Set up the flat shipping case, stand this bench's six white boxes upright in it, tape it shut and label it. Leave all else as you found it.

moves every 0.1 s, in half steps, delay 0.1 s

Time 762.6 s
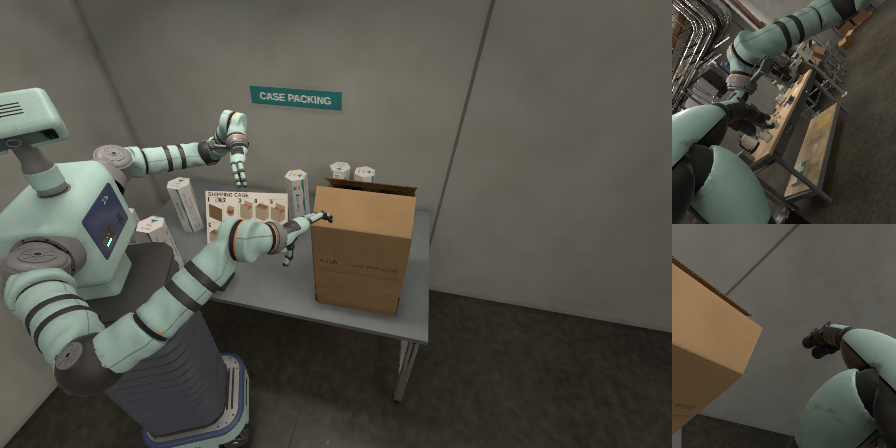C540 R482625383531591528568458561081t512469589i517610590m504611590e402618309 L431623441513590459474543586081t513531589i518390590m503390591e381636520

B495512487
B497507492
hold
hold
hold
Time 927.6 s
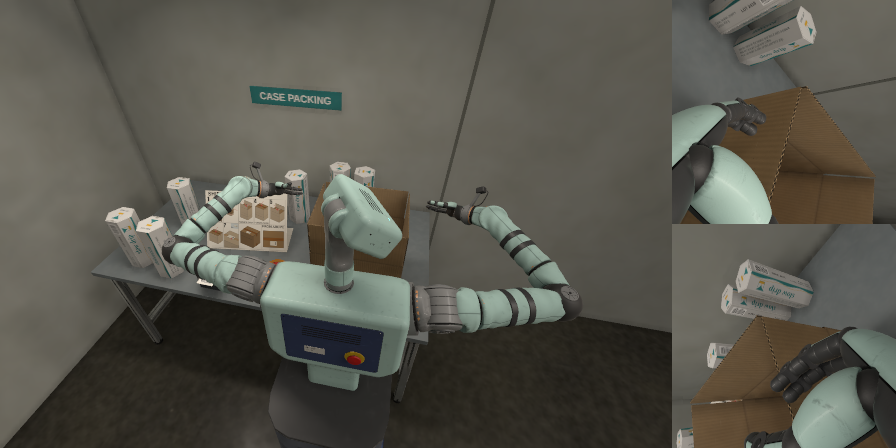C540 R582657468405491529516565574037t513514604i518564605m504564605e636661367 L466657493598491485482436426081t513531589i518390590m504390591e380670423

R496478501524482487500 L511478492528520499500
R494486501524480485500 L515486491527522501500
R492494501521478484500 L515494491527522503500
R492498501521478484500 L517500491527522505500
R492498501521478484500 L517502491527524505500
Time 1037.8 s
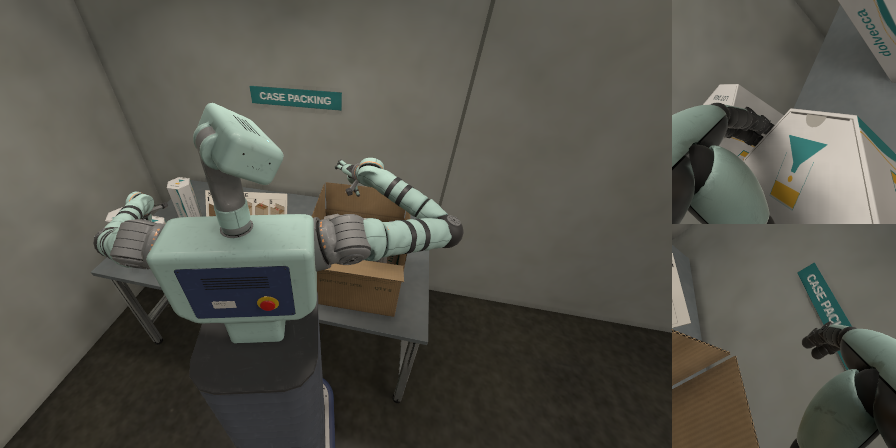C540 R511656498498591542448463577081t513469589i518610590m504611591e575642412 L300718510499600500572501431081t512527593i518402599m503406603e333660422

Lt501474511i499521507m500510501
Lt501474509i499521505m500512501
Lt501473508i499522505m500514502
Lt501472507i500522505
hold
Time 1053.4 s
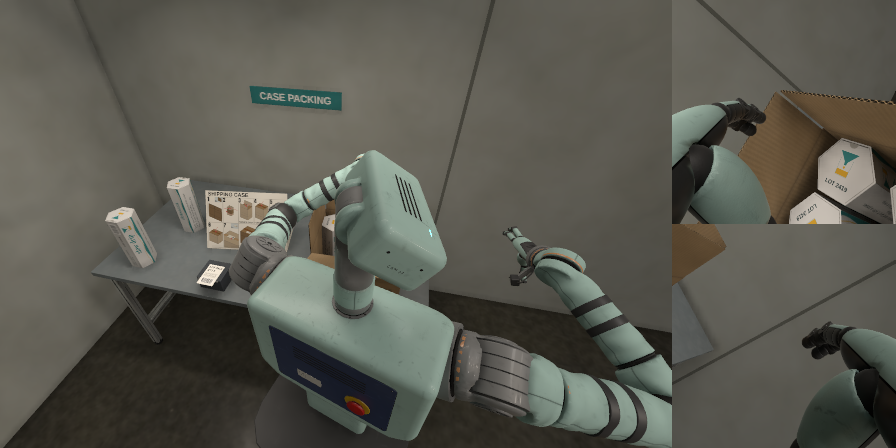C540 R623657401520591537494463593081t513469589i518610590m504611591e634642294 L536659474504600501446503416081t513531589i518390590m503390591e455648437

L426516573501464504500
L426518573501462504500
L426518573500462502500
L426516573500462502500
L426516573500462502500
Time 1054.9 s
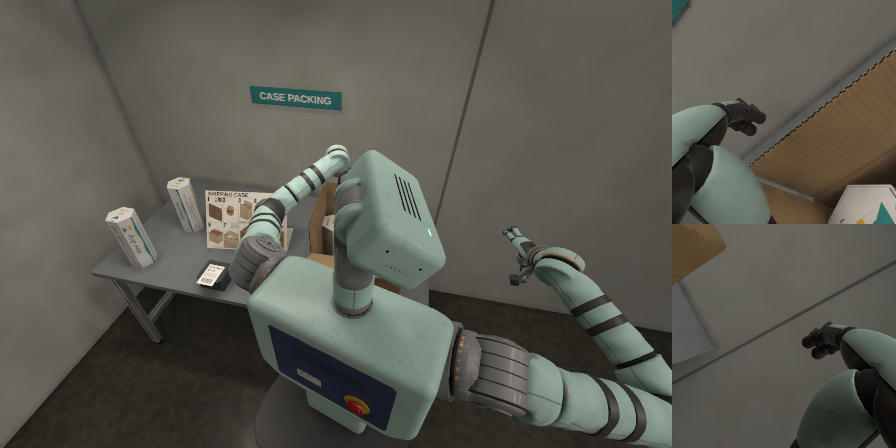C540 R622657401520591537494463593081t513469589i518610590m504611591e634642294 L505668506500600500498500400081t513531589i518390590m503390591e449645437

L500496498
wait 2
B500501501
B502505504
B506512510
B509519516
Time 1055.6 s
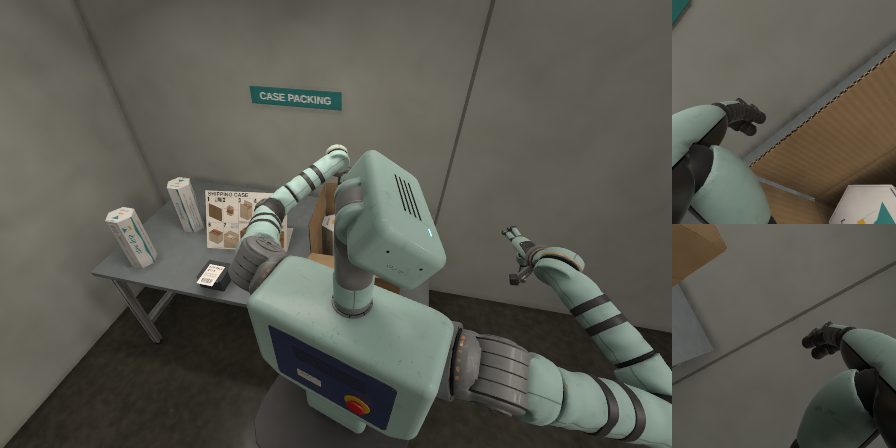C540 R622657403519590538493463593081t513469589i518610590m504611591e633642299 L503667507500600501499501400081t513531589i518390590m503390591e446645438

B511525521
B514531525
B517537530
B519543535
B521548539
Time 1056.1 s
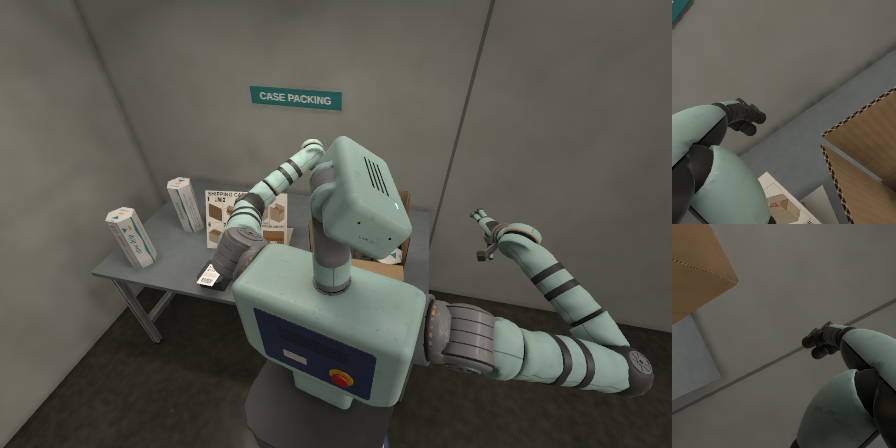C540 R602657429516591539484463592081t513469589i518610590m504611591e623642328 L474668521500600500509500400081t513531589i518390590m503390591e422645447

B522552543
B523556546
B525559549
B526562551
B527564552
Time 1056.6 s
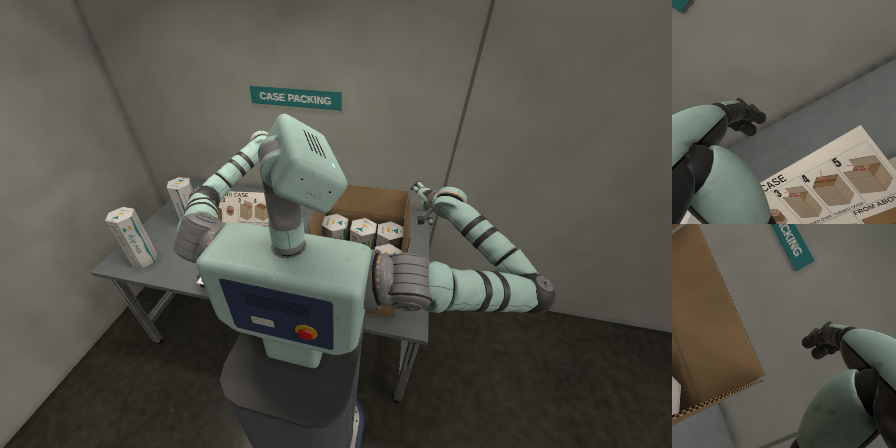C540 R562657469509591542468463587081t513469589i518610590m504611591e599642374 L420668537500600500526500403081t513531589i518390590m503390591e380645455

B527565553
B527565553
B527565553
B527564552
B526562550
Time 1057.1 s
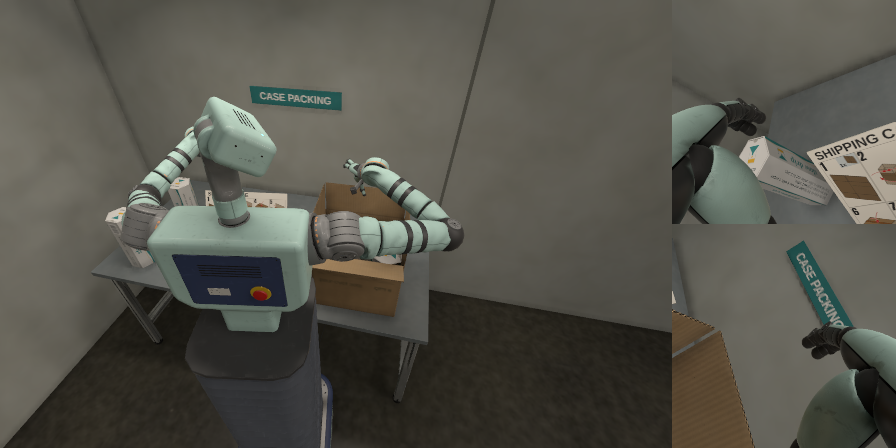C540 R506657506500591542451463579081t513469589i518610590m504611591e563642421 L353668544500600500545500411081t513531589i518390590m503390591e331645456

B525559548
B524556546
B522553543
B521548540
B519543536
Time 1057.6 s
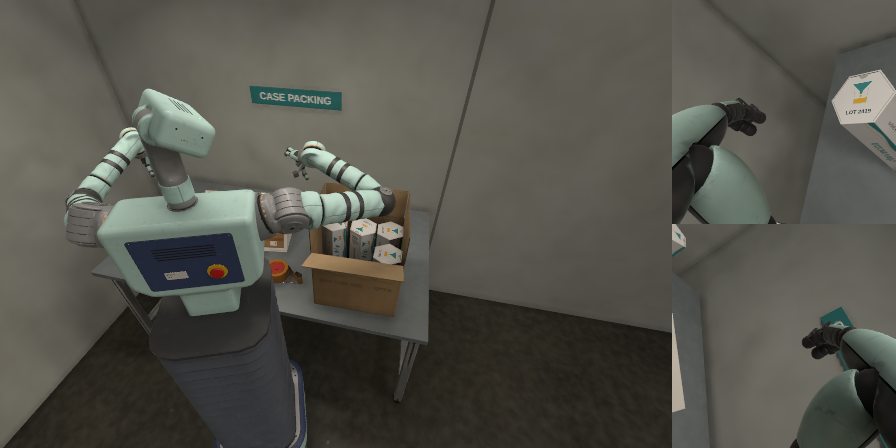C540 R452657529493591542438463569081t513469589i518610590m504611591e525642454 L295668539500600500560500420081t513531589i518390590m503390591e290645449

B516538531
B514532526
B512525521
B509519516
B506513510
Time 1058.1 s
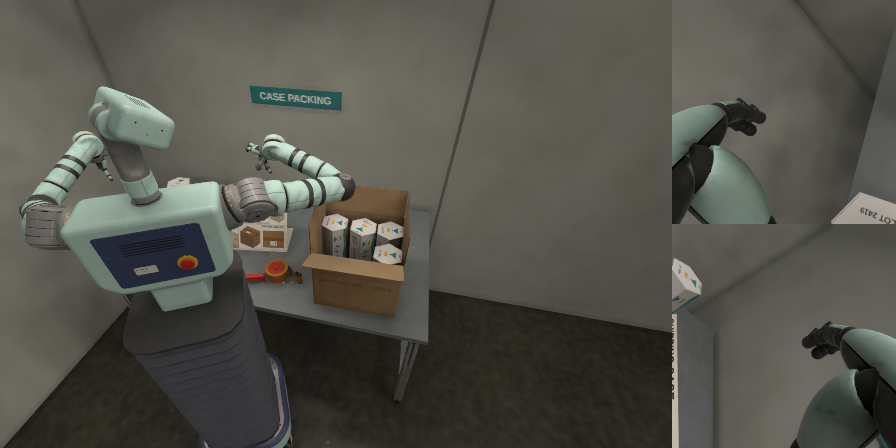C540 R418656537489591541431463562081t513469589i518610590m504611591e502642469 L261668531500600500568500427081t513531589i518390590m503390591e269645442

B503506505
hold
hold
hold
hold
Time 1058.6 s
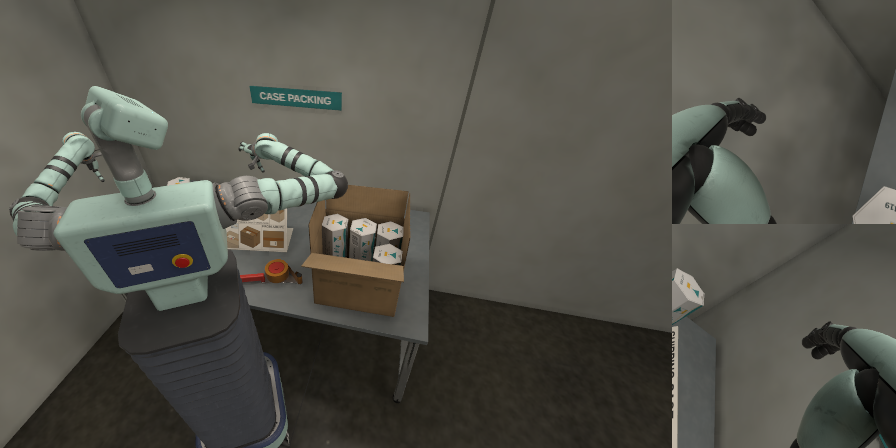C540 R415656538488591541430463561081t513469589i518610590m504611591e499642470 L258667530500600500569500428081t513531589i518390590m503390591e267645441

hold
hold
hold
hold
hold
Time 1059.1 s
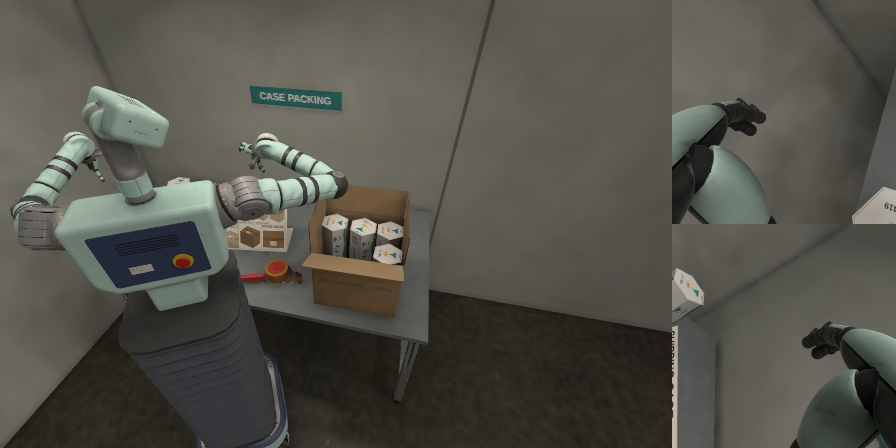C540 R415657538488591541430463561081t513469589i518610590m504611591e499642470 L258668530500600500569500428081t513531589i518390590m503390591e267645441

L502530491
L502566487
L499580486
L498580488
L501578492
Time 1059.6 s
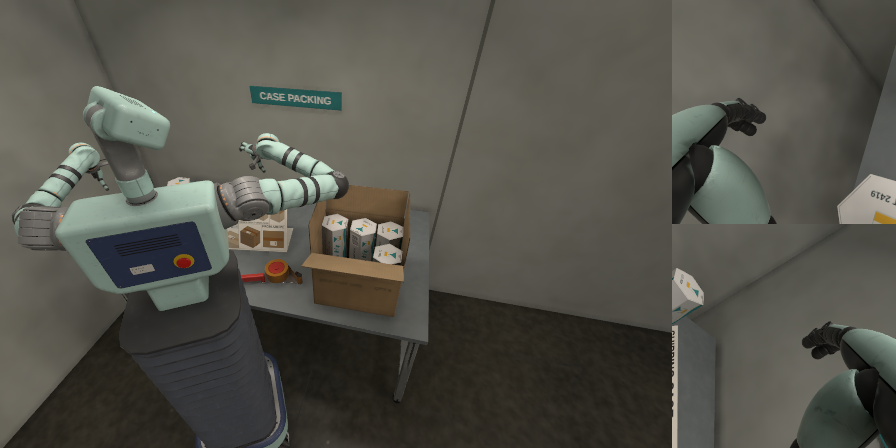C540 R415657538488591541430463561081t513469589i518610590m504611591e499642470 L258682528500600500569500428081t513531589i518390590m503390591e268653437

L501578494
L501578496
L501572496
L499542496
L500512498
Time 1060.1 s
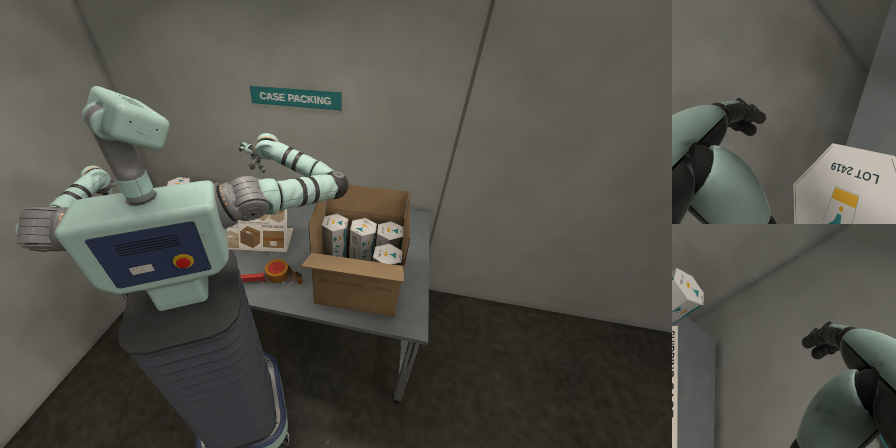C540 R415657538488591541430463561081t513469589i518610590m504611591e499642470 L258703527500600500569500428081t513531589i518390590m503390591e270660435

hold
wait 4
L500496498
hold
L499496496
hold
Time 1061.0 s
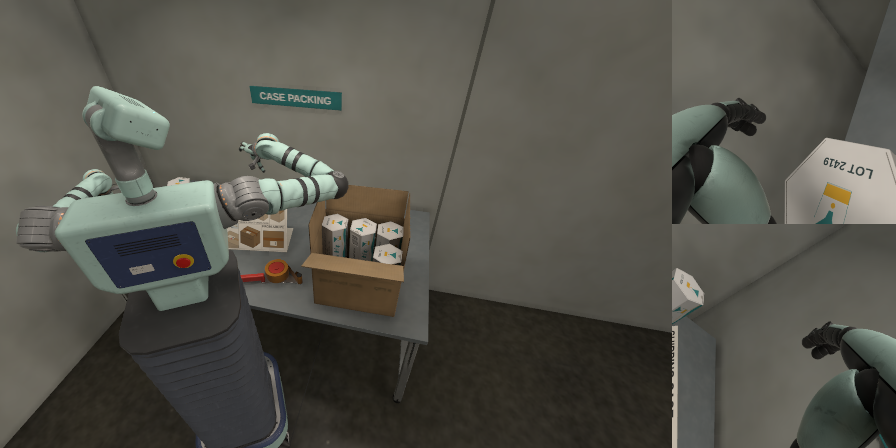C540 R415657538488591541430463561081t513469589i518610590m504611591e499642470 L258704527500600500569500428081t513531589i518390590m503390591e270660435

hold
L504530497500498500500
L507562497500494500500
L507562495
L505548493
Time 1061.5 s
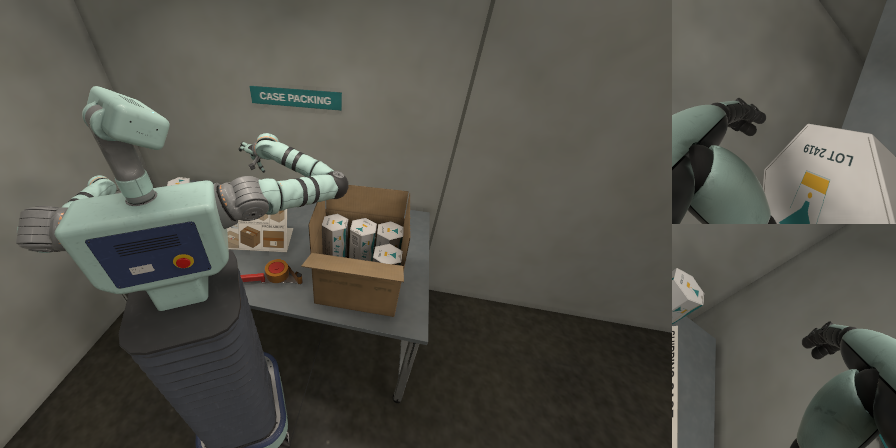C540 R415657538488591541430463561081t513469589i518610590m504611591e499642470 L259714527500600500571500430081t513531589i518390590m503390591e274664435

L503526493
hold
hold
hold
Lt500498503i500504503m500503502
Lt500495505i500507505m500505504
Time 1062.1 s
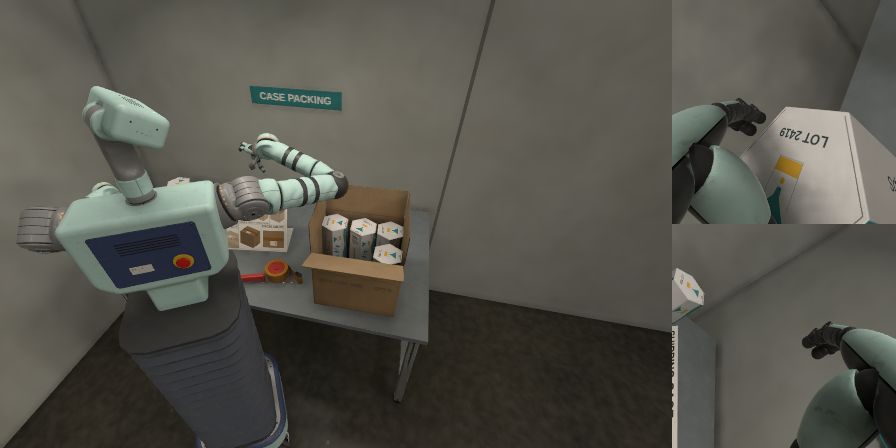C540 R415657538488591541430463561081t513469589i518610590m504611591e499642470 L259718526500600500571500430081t513531589i518390590m503390591e274666435

hold
Li500506504m500504504
Lt500498502i500504504m500505504
Li500504503m500505504
Lt500498501i500505503m500505503
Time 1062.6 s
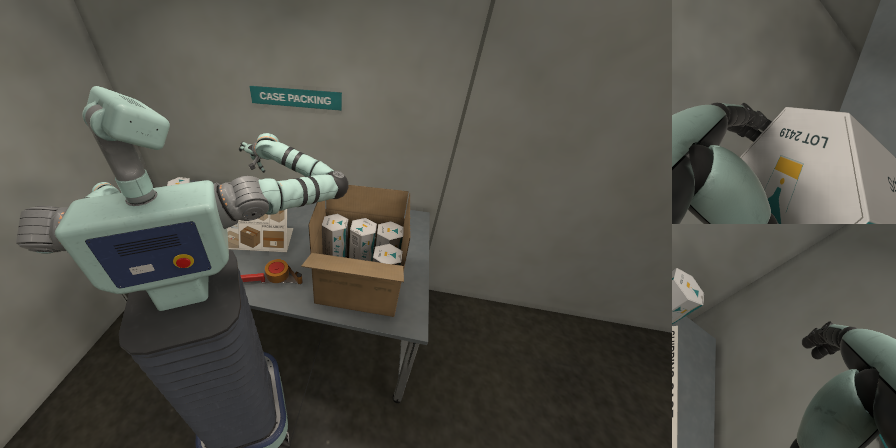C540 R415657538488591541430463561081t513469589i518610590m504611591e499642470 L259718526500600500571500430081t513525595i518398597m503398598e274666435

Lt500497502i500502501m500505504
L500498498t500497502m500505503
Lt500497502m500505503
Lt500497502m500501500
Lt500496502
Lt500496502
Lt500497502
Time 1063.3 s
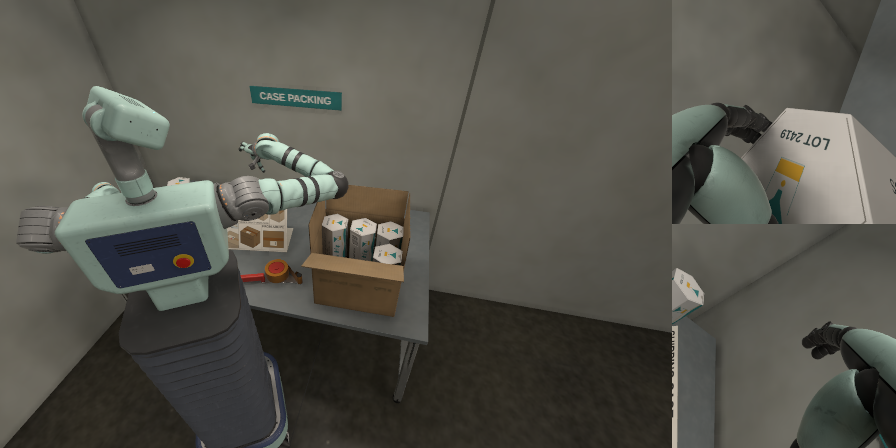C540 R415657538488591541430463561081t513469589i518610590m504611591e499642470 L259718526500600500571500430081t513518599i518401598m503402600e274666435

Lt500492503i500508503m500506501
Lt501481506i499516506m500510503
Lt501471507i499521507m500514503
hold
Lt501472506i500519505m500513502
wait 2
L500472498
L502442498e484480499
L502412498e478470500
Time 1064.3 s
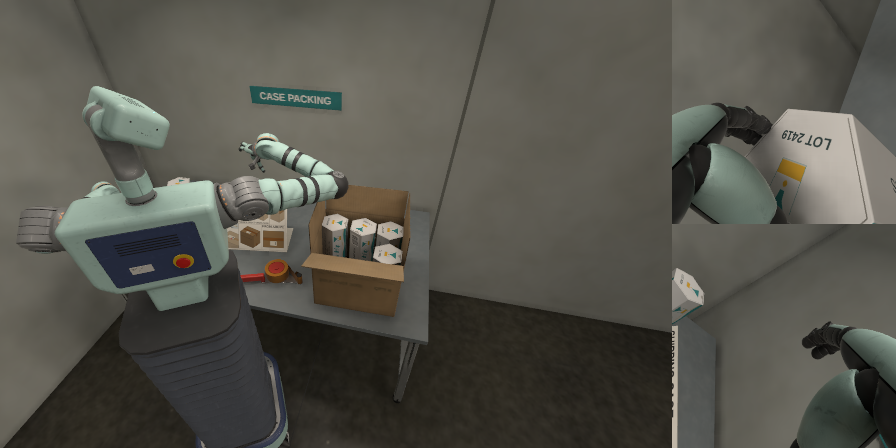C540 R415657538488591541430463561081t513469589i518610590m504611591e499642470 L259714526500600500571500430081t513516600i518404599m503405601e273664435

L500390498e478466504
L500382498e481462510
L502384498e484458513
L502382498
L500382498
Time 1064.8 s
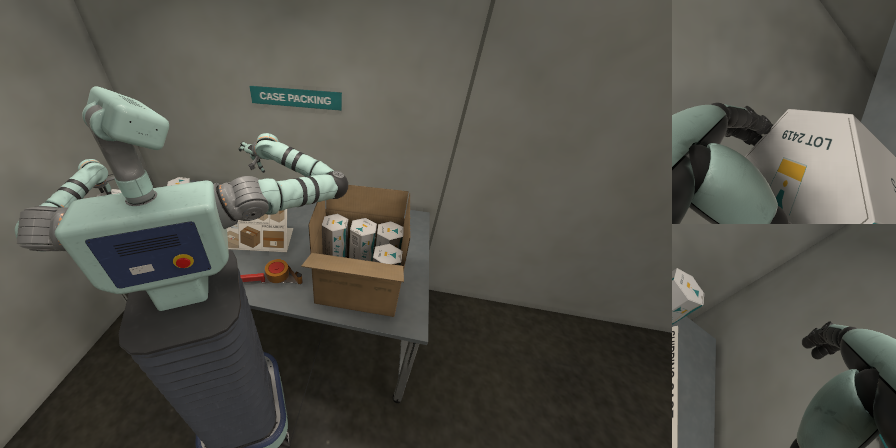C540 R415656538488591541430463561081t513469589i518610590m504611591e499642470 L260687526500600500571500430081t513516600i518404599m503405602e267654436

L500384500
L502384498
L505386495500502500500t499473505m501512502
L509390494500504500500
L517396491500508500500
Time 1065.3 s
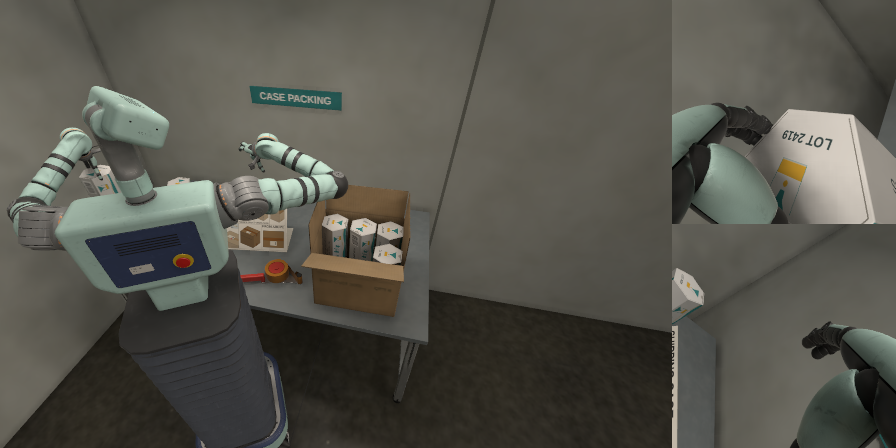C540 R415657538488591541430463561081t513469589i518610590m504611591e499642470 L260657526500600500570500429081t513516600i518404599m504405602e266641441

L524404487500512500500
L532414484500516500500
L539420481500520500500
L549428479500526500500
L556434475500530500500
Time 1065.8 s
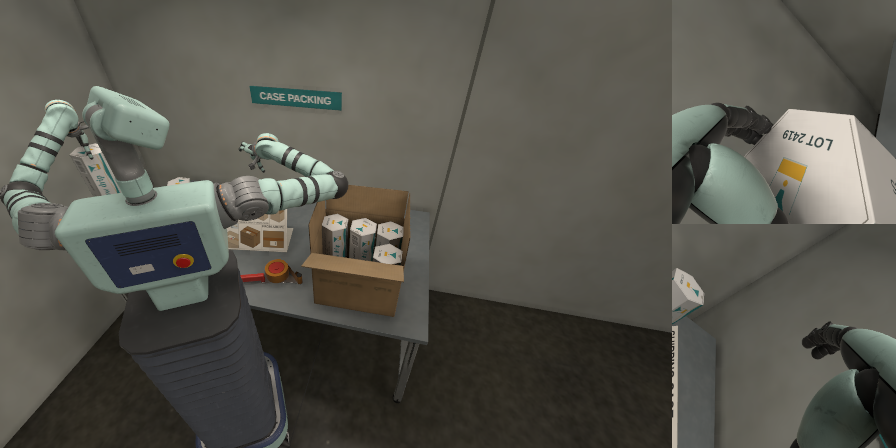C540 R415657538488591541430463561081t513469589i518610590m504611591e499642470 L268634523500600500559500419081t513515600i518404599m504404602e265631444

L564440472500532500500
L569444469500536498500t500474505m500513502
L571446468500538498500
L569446469500536500500
L569446469500536498500
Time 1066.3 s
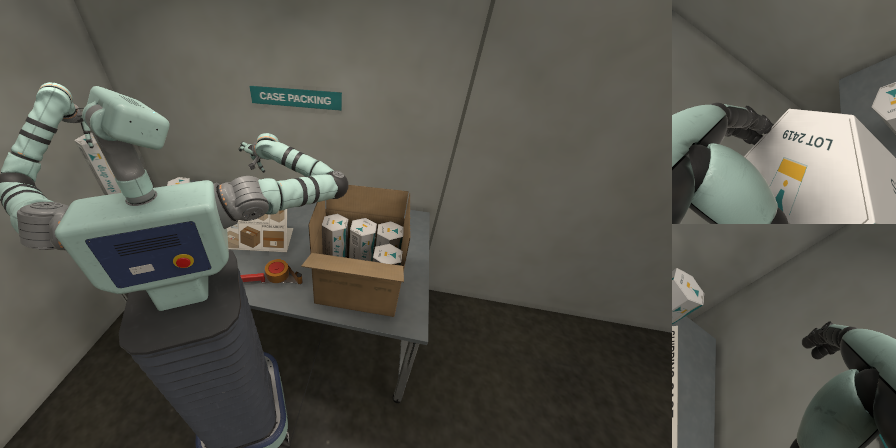C540 R415657538488591541430463561081t513469589i518610590m504611591e499642470 L286619515499600501529501404081t513516600i518404599m504405602e265623444

L572446470500538498500
L572448470500538498500e515472517
L573448468498538498500e520472521
L574448470500534498500
L573456476500528500500
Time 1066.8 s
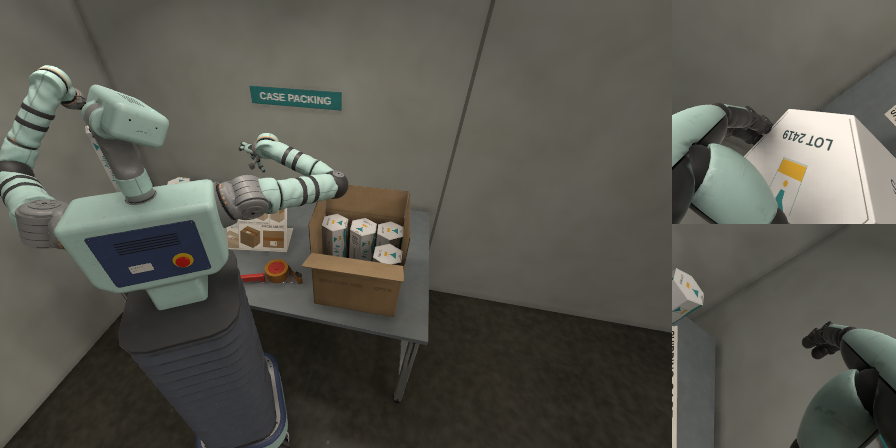C540 R415657538488591541430463561081t513469589i518610590m504611591e499642470 L306606508499600500494500400081t513516600i518404599m504405602e269614448

L577460490
L584472503500498498500
L591484518500480498500e551460535
L595492527500468498500e564456539
L595494531502464498500t500475505i499517505m500514503e572456537
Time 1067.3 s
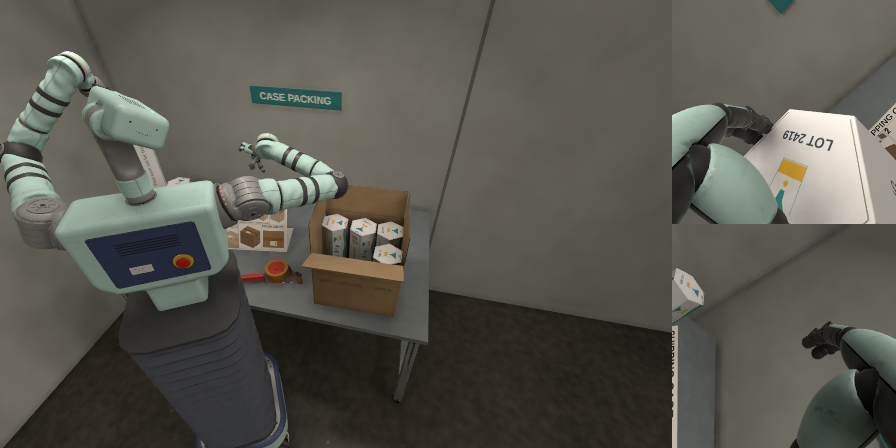C540 R415656538488591541430463561081t513469589i518610590m504611591e499642470 L329600509499600499495499400081t513516600i518404599m504405602e281601456

L595496531502464500500
L593496529502464500500
L593494529504462497500
L593494529504462499500e610462520
L593494529502462500500e621470514
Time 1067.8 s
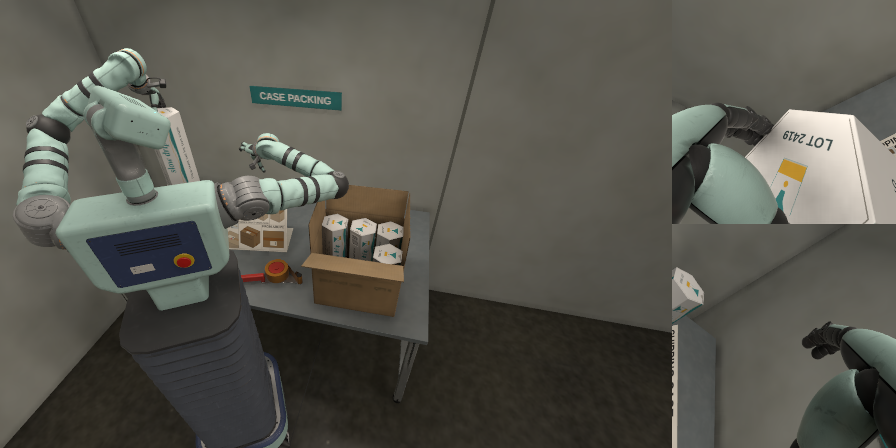C540 R415657538488591541430463561081t513469589i518610590m504611591e499642470 L355600518500600499530499405081t513516600i518404600m504405602e307587463

L593496529502462500500e631478506
L587496529504466499500e634486497
L552496515504478499500
L514496501
hold
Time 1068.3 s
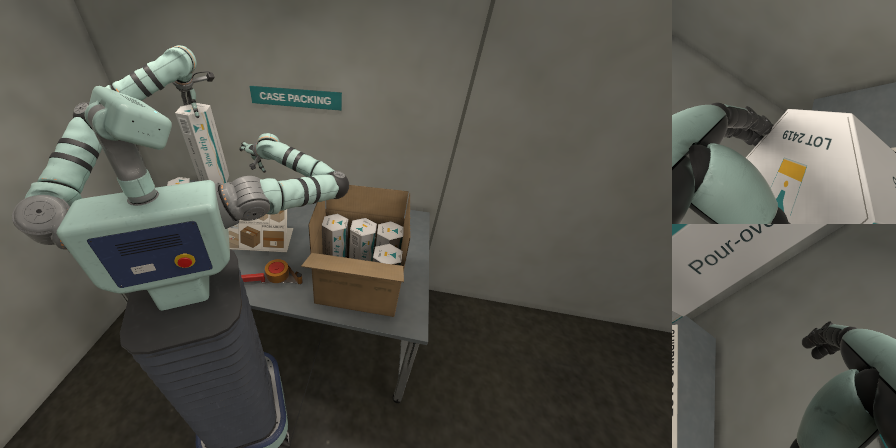C540 R416657538488591541430463561081t513469589i518610590m504611591e499642471 L376600526499600499555500417081t514516600i518404600m504405603e333583463

hold
hold
hold
L503496493
hold
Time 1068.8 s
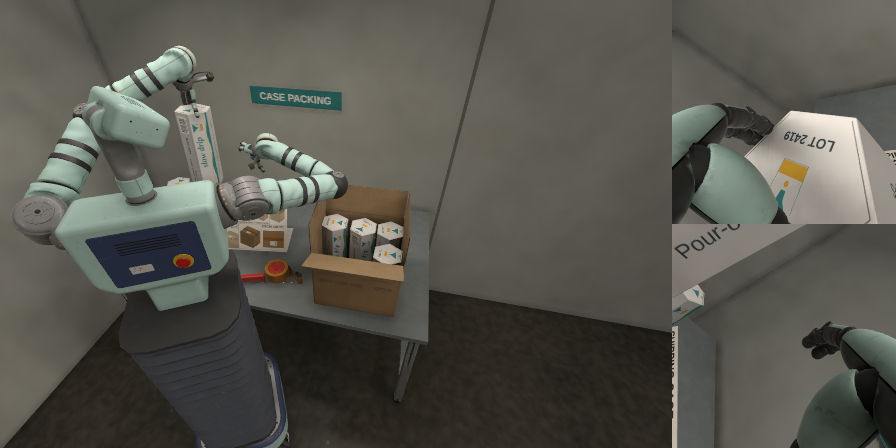C540 R415657538488591541430463561081t513469589i518610590m504611591e499642470 L375600526500600500555500417081t513516600i518405600m503405603e333583463

hold
hold
hold
hold
B498497499
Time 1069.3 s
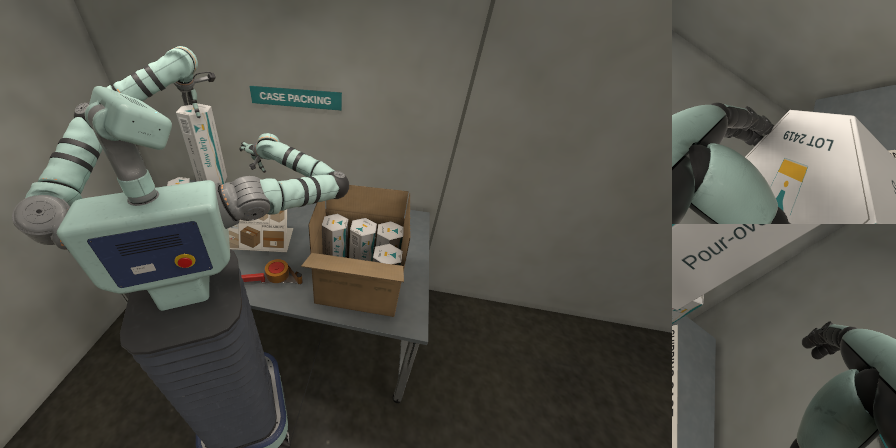C540 R415657538488591541430463561081t513469589i518610590m504611591e499642471 L375600526500600500555500417081t513516600i518405600m503405603e332583463

Lt498476505 B493491497
B488484494
B484477491
B480471489
B476465488
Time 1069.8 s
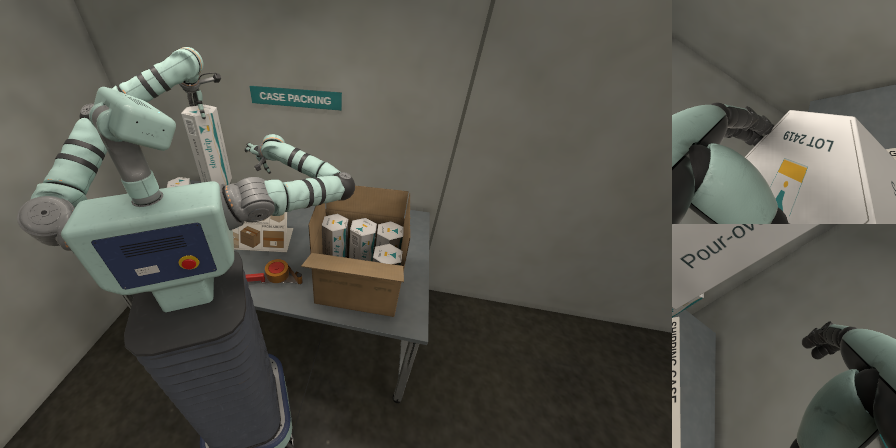C540 R426657534489591541431463563081t513469589i518610590m504611591e513642463 L386600523500600500553500415081t512516600i518405600m503405603e346582460

B472460486
B468456484
B465452482
B463449481
B461447480
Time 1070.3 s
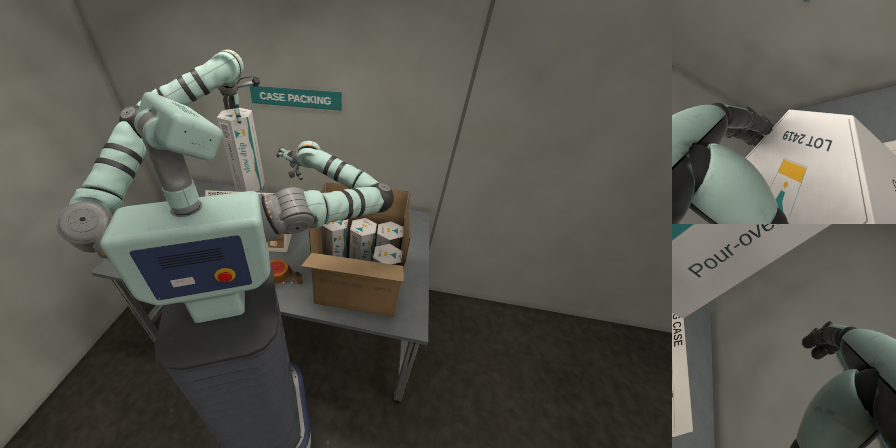C540 R463657521491591541435463567081t513469589i518610590m504611591e545642444 L422600512500600500548500412081t512516600i518405600m504405603e378583452

L499494492 B460445479
Lt501475505 B460443479
B460444479
B460445480
B461446480
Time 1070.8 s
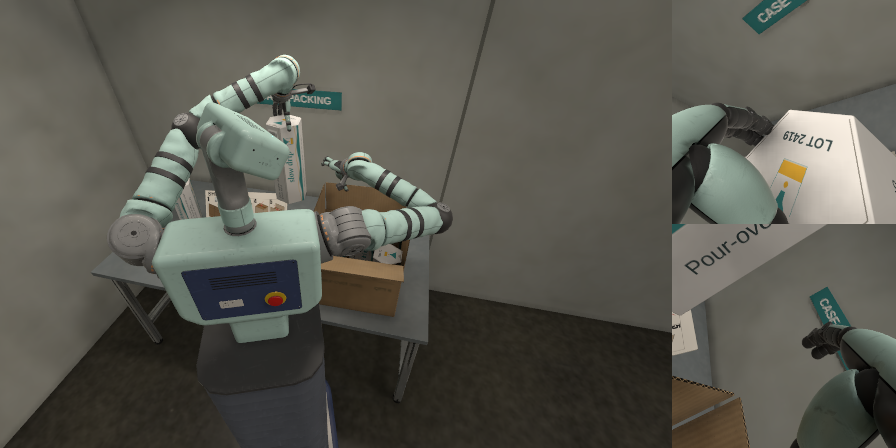C540 R508657501494591542441463572081t513469589i518610590m504611591e583642418 L467600495499600500541500409081t513516600i518405600m504405603e417583439

B462448481
B465452482
B468456484
B471460485
B475465487
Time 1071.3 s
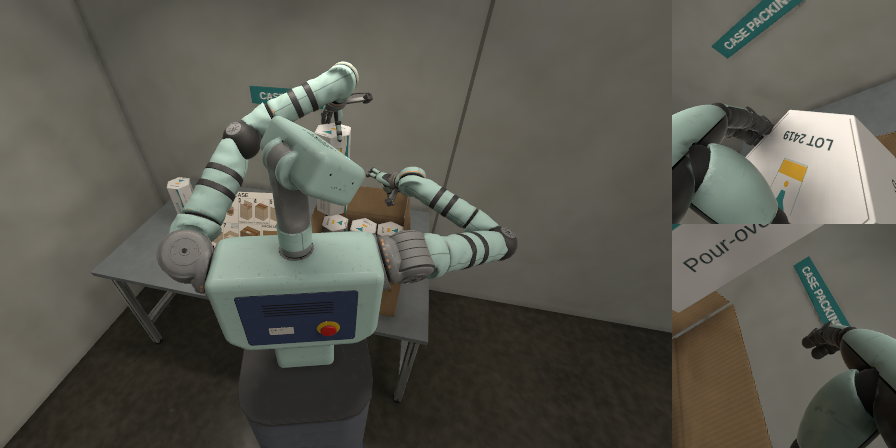C540 R545657480497591542446463576081t513469589i518610590m504611591e613642394 L504600477499600500535501406081t514516600i518404600m504405603e449583425

B480471489
B484477492
B488483494
B493490496
Lt498477505m500515502
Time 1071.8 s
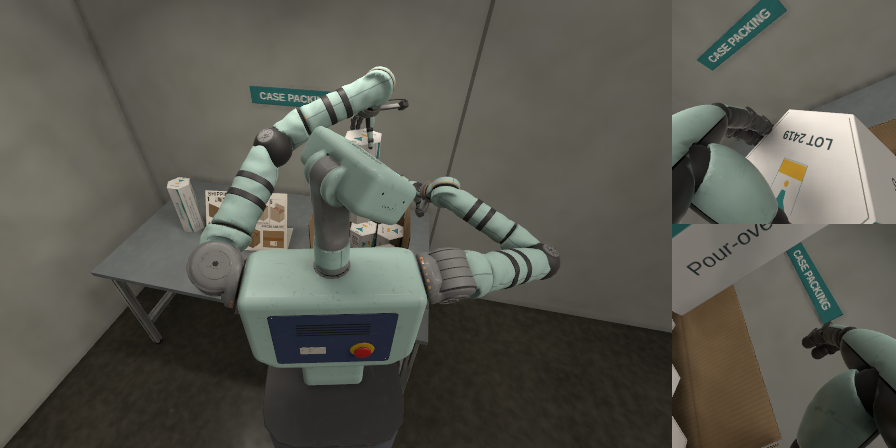C540 R563657469499591542449463577081t513469589i518610590m504611591e626642383 L521600468499600500531500405081t514516600i518404600m504405603e462583419

hold
hold
hold
hold
hold
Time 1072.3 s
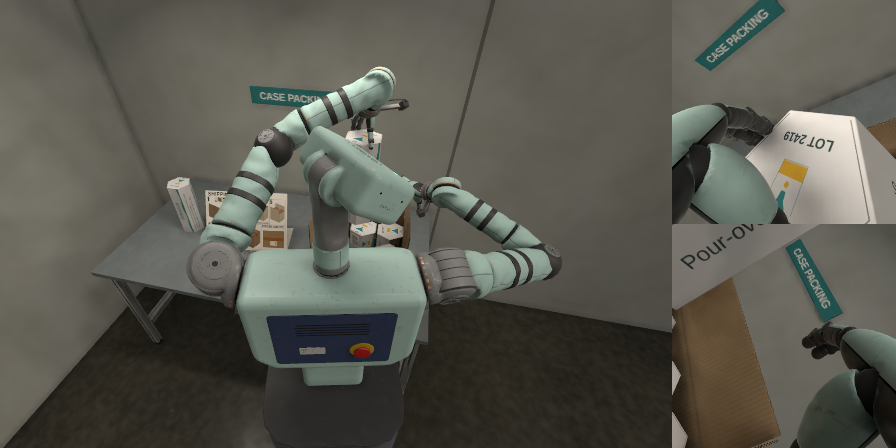C540 R562657470499591542449463578081t513469589i518610590m504611591e626642382 L520600469500600500531500405081t512517600i518405600m503406603e463583419

hold
Lm500513501
hold
hold
L486494501
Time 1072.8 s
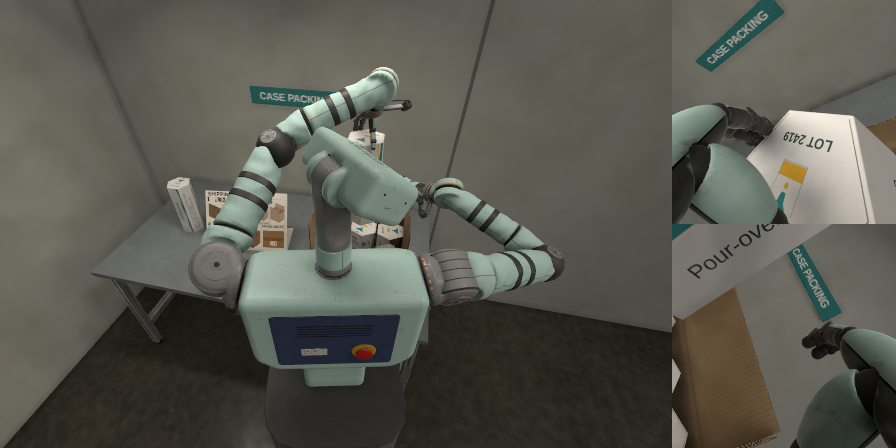C540 R563657469499591542449463578081t513469589i518610590m504611591e626642382 L521600468500600500531500405081t512517600i518405600m503406603e463583419

L482494501500498500500
L487494498
hold
hold
hold
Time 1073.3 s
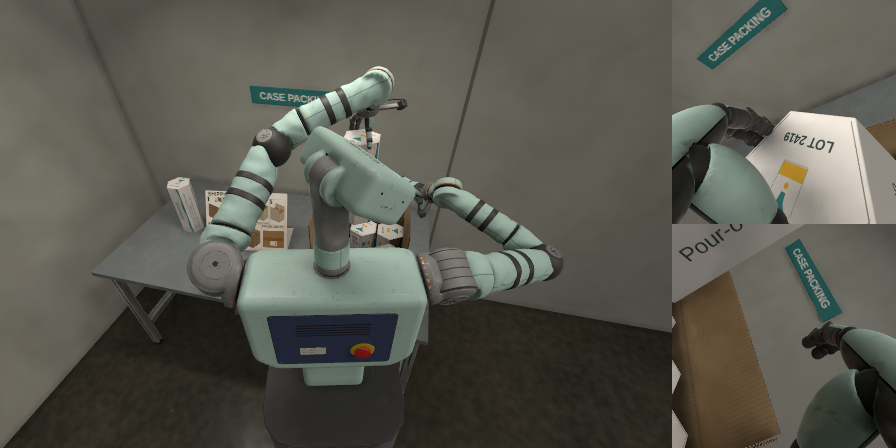C540 R563657469499591542449463578081t513469589i518610590m504611591e626642382 L519600469500600500532500405081t512517600i518405600m503406603e462583419

hold
hold
L493494497
hold
Lt501475505i499515504m500513502
